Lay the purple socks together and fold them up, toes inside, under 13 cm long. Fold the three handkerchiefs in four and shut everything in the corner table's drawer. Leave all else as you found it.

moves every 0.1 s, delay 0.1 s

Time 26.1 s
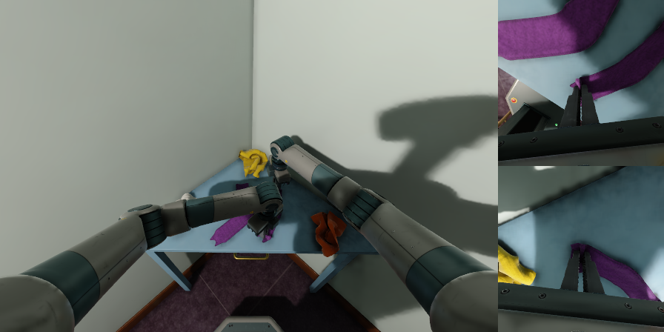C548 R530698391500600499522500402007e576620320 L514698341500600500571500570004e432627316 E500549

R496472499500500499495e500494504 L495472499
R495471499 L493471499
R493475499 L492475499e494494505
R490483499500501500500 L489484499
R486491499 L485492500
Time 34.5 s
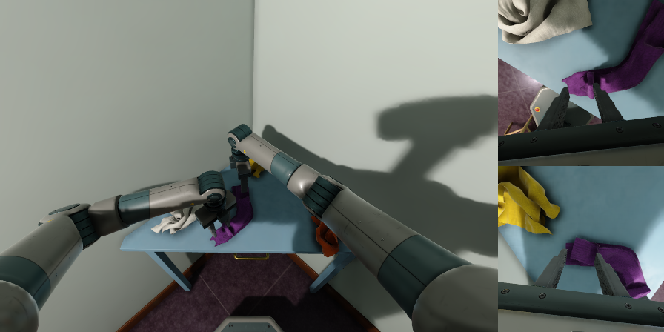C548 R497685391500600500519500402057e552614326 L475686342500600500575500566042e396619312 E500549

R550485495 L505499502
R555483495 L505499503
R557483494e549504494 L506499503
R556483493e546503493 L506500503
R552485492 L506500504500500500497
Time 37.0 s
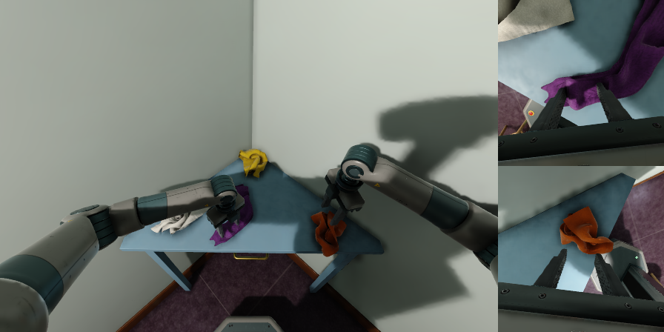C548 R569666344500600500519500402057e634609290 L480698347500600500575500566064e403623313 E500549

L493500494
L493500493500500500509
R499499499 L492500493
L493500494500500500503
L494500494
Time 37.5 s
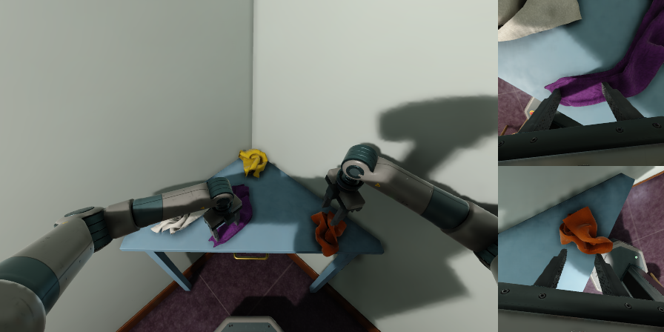C548 R569666344500600500519500402057e634609290 L478698345500600500575500566088e400623312 E500549

L495499495
L495496495
L496491496
L496484497
L497478498
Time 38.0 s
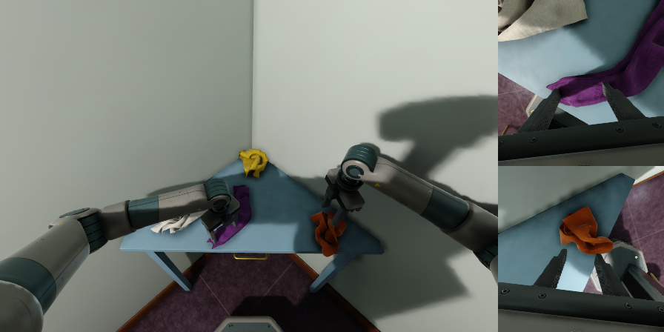C548 R569666344500600500519500402057e634609290 L476695343500600500575500566088e398622311 E500549

L498478498
L498481498
L499487498
hold
hold
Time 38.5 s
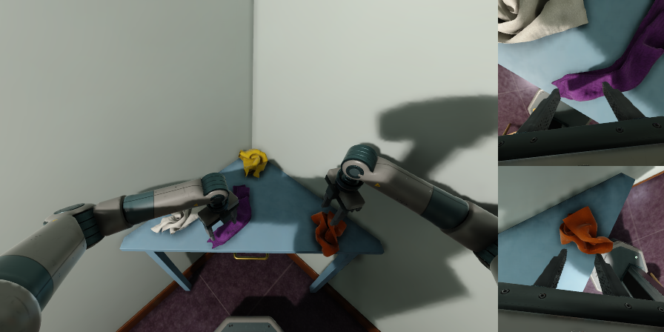C548 R569666344500600500519500402057e634609290 L476689343500600500575500566088e397619313 E500549

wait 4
R498499499 L499500499
hold
hold
hold
L497500497500500500488
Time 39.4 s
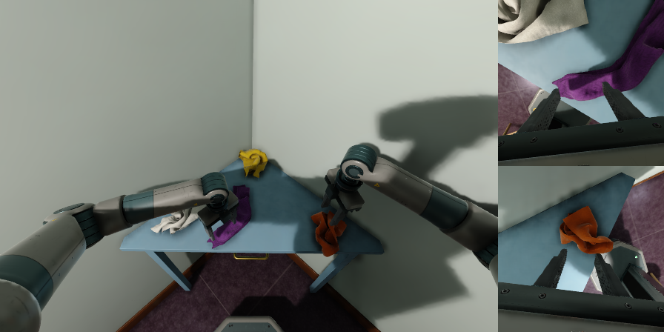C548 R569666344500600500519500402057e633609290 L476689343500600500575500566083e397619312 E500549

L494501494500500500465
L491503490
L489505488500499500487
L489507488
L491508489
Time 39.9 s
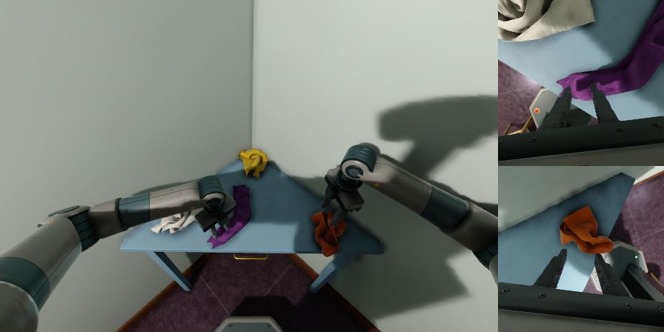C548 R569666344500600500519500402057e633609291 L473691340500600500575500566039e394620310 E500549

L494510492
L496511495
L498513498e502507493
L499513499
L500512499
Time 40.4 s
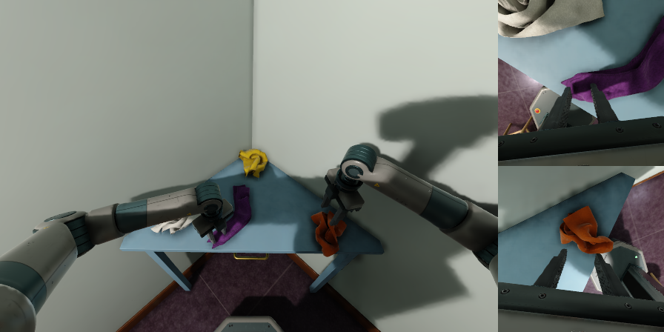C548 R569666344500600500519500402057e633609291 L471696338500600500575500567039e393622307 E500549

L500510499
hold
hold
hold
L499501499500500500497
hold
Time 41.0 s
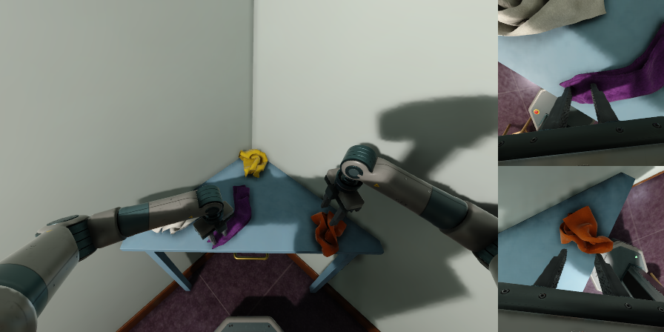C548 R569666344500600500519500402057e633609291 L471698339500600500575500567039e393623307 E500549

L500501500
hold
L500501499500500500494
L500501500
L500501500500500500491
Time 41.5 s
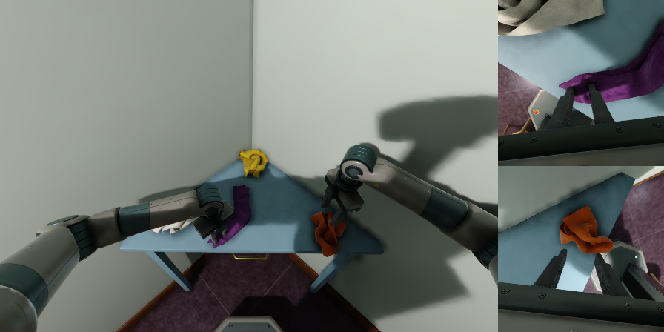C548 R569666344500600500519500402057e633609291 L472698339500600500575500567031e393623307 E500549

L501501501
L501501501500500500492
L502501502
L502501502500500500494
L503501503
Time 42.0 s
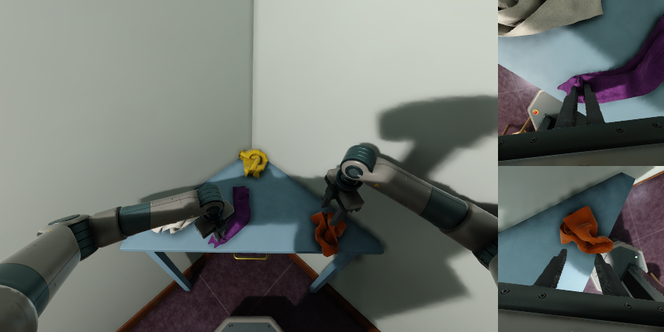C548 R569666345500600500519500402057e633609291 L473698340500600501575499567007e394623307 E500549

L503501502500500500495
L503501502
L503501502
L503501502
hold
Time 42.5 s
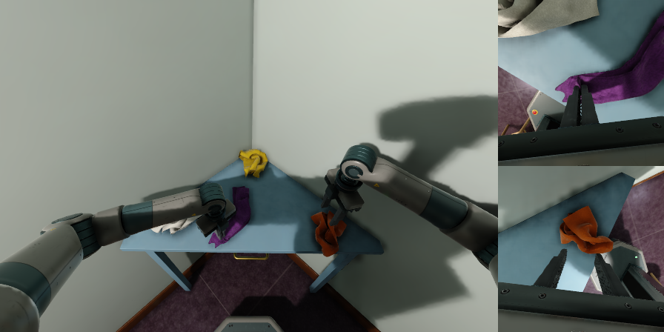C548 R569666345500600500519500402057e633609291 L474698341500600500575499567003e395623308 E500549

hold
L501501500
hold
hold
L501498500499500501500
L501496501498500502500
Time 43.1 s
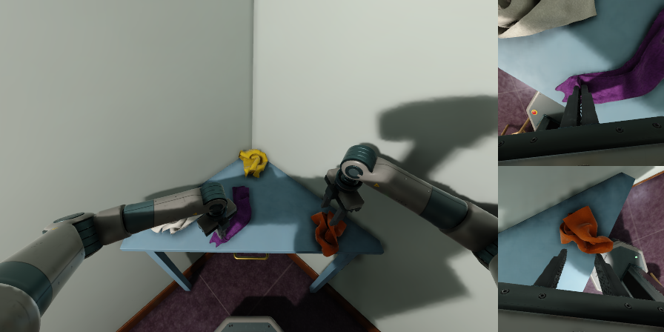C548 R569666345500600500519500402057e633609291 L474698341500600500575500567003e396623309 E500549

L502491501496500504500
L502488502496500505500
L502486502496500505500
L502488501497500504500
hold
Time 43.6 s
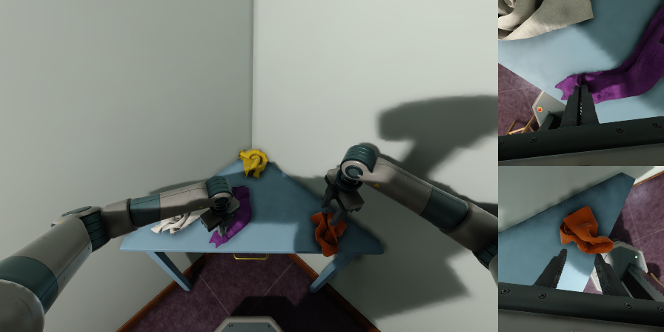C548 R569666344500600500519500402057e633609290 L475694342495600496574507566003e400622313 E500549

hold
hold
L499499499499500500500
hold
hold
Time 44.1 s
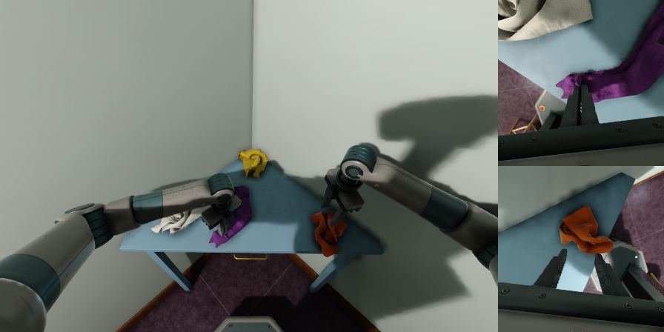C548 R569666344500600500519500402057e633609290 L475694342494600494574509566003e401621313 E500549

hold
L501497500500500501500
L503494502499500502500
L505491504497500504500
L507488506495500505500
L509488508494500506500
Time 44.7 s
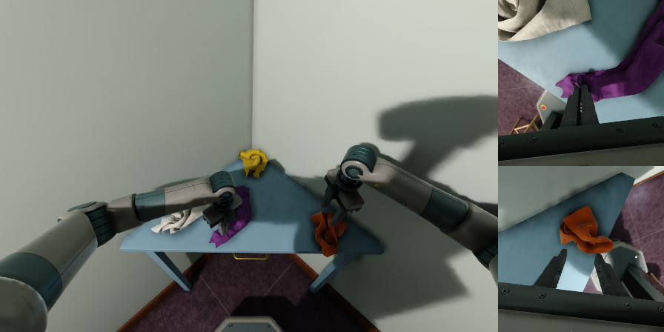C548 R569666344500600500519500402057e633609291 L476692343491599492574512566003e405620316 E500549

L510489509494500507500
L511493510494500507500e531489521
L512496510494500507500e532484524
L513498511494500507500e534483523
L513498512494500507500e535481523
